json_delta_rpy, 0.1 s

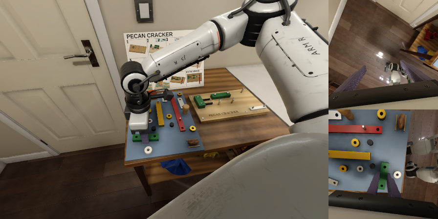R 397 -103 24, 0 0 -100, -89 45 0, 25. L 347 350 190, 0 0 -100, 33 -94 0, 128. Base. Head -29 46. Camera 140 -40 438, 61 -34 -72, -49 -87 0

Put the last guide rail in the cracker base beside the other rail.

{"right": {"position": {"x": 0.0, "y": 0.0, "z": 7.0}, "grip": 0.08}}
